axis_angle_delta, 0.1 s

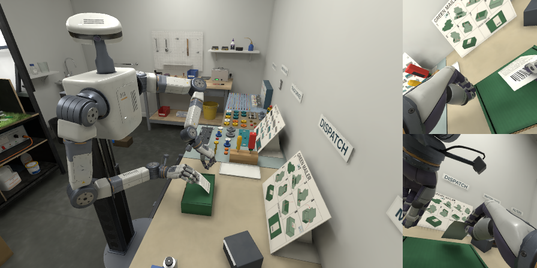R 439 -30 165, 86 7 -51, 51 -25 82, 0, tips 15 41 123, 21 52 124, 4 53 124, -12 51 121, -27 51 109. L 479 103 133, 0 0 -100, -100 -4 0, 0, tips 15 -40 124, 21 -51 126, 4 -50 125, -12 -51 122, -28 -90 109. Base. Camera 592 -765 812, -15 87 -47, 98 17 1

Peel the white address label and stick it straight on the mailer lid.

right position: -0.1 -0.1 -0.1; rotation: 0.85 0.20 -0.48 2.1; gripper: 0.0; thumb: 0.3 0.5 -0.2; index: 0.0 -0.5 -0.2; middle: 0.0 -0.2 -0.1; ring: 0.0 0.1 0.0; little: 0.0 0.0 0.0
left position: 0.0 0.0 0.0; thumb: 0.1 -0.3 -0.1; index: 0.0 0.3 -0.1; middle: 0.0 0.1 -0.1; ring: 0.0 -0.1 0.0; little: 0.0 0.0 0.0
base: 0.0 0.0 0.0
